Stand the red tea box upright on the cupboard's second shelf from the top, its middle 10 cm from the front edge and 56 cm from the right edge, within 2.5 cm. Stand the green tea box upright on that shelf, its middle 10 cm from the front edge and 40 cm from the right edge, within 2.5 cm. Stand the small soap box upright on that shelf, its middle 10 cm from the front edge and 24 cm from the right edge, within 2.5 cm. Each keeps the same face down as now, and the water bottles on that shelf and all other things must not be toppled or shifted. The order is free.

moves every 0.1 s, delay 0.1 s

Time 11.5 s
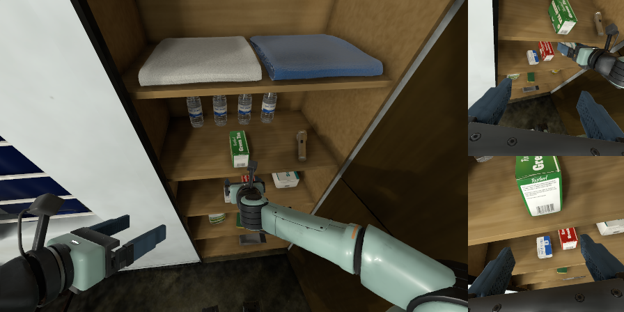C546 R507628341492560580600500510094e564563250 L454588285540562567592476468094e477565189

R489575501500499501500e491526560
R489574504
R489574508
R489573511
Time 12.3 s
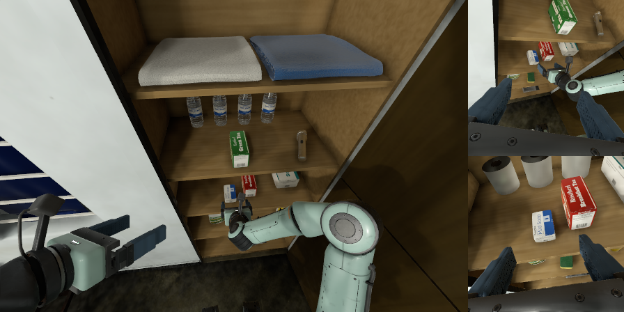C545 R499679350492560580600500510091e554593294 L452592290540562567591476468094e475569193

R489549547502500501500
R490535554502500501500
R492521554502500500500
R494511548
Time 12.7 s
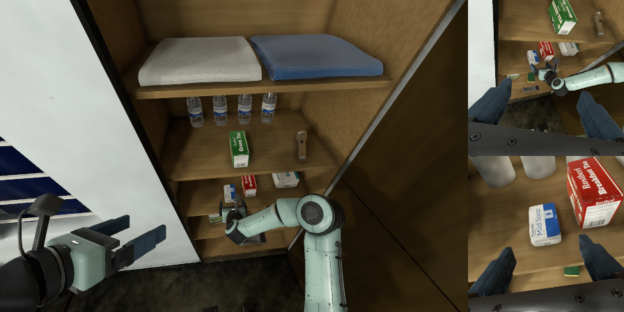C545 R496693361492558581600501509091e551605302 L452592290540563567591476468094e475569193

R496504533
hold
hold
hold
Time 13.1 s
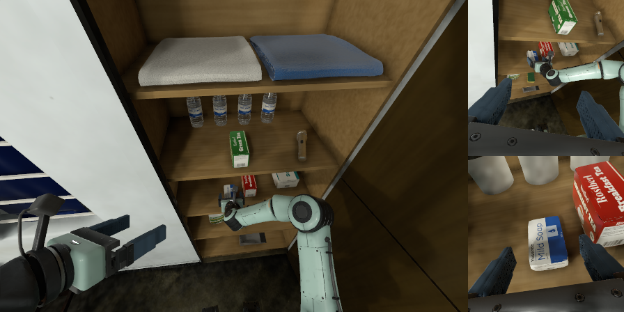C545 R495696373492557582600500509091e549610305 L452592290540563567591476468094e475569193

hold
hold
R499508509500500500503
R498516517
R497523524
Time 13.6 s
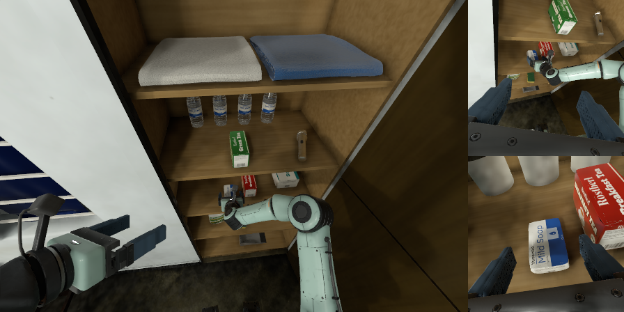C545 R495697375492557582600500509094e548612305 L452592290540562567591476468094e475569193

R497524525500500500484
R498520521
R498516516
hold
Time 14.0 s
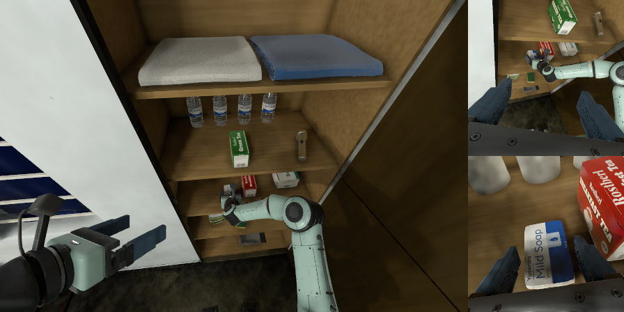C545 R494703381492557582600500509078e547618308 L452592290540563567591476468094e475569193

hold
R500502502
R500501501500500500485
hold
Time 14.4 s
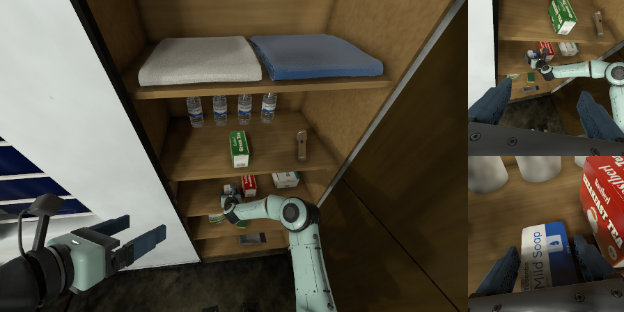C545 R494705384492557582600500509078e546621308 L452592290540563567591476468094e475569193

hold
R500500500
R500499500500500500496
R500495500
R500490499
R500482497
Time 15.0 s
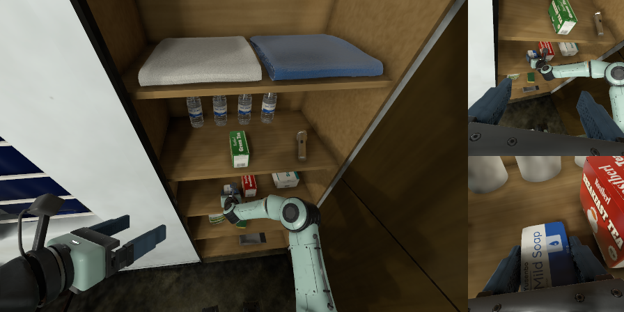C545 R494705384492557582600500509066e546621308 L452592290540563567591476468094e475569193

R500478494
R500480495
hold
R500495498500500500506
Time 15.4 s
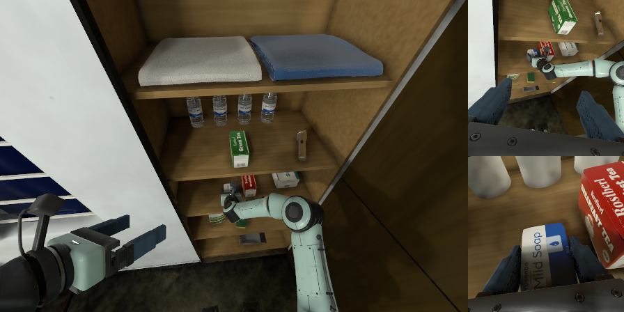C545 R494700383492557582600500509067e547616307 L452592290540562567591476468094e475569193

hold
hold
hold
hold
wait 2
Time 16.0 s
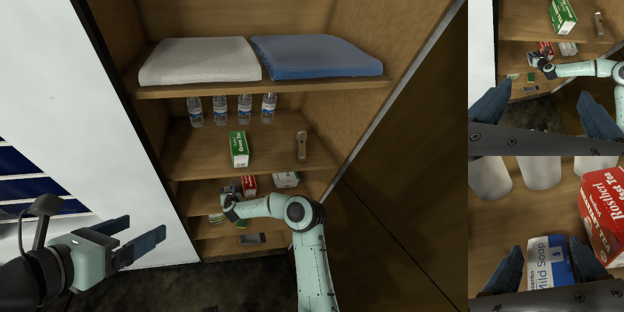C545 R494698382492557582600500509066e547615307 L452592290540563567591476468094e475569193

R500500500500500500528
hold
hold
hold
